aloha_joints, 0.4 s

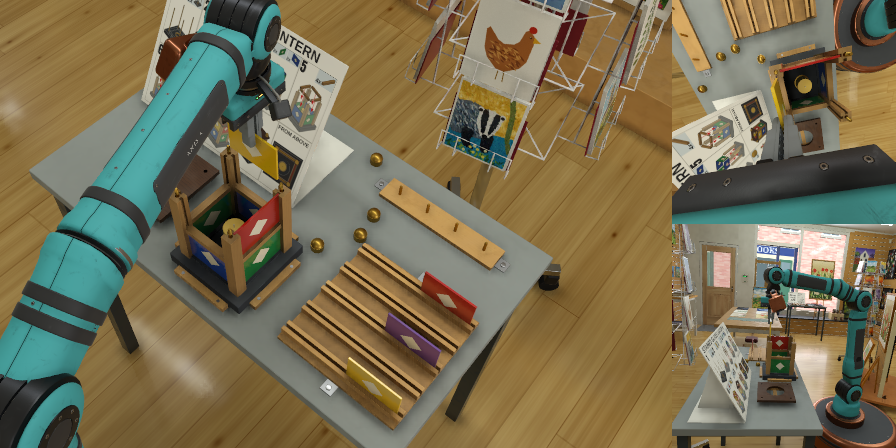R joints -16 -1 86 0 95 -73, 621 158 275, 0 0 -100, -100 2 0, 3. Camera 78 -397 1172, 46 32 -83, 62 -78 4
[-0.275, -0.013, 1.495, -0.003, 1.658, -1.274, 0.03]

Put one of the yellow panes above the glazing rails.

[-0.274, -0.017, 1.520, -0.001, 1.635, -1.276, 0.00]
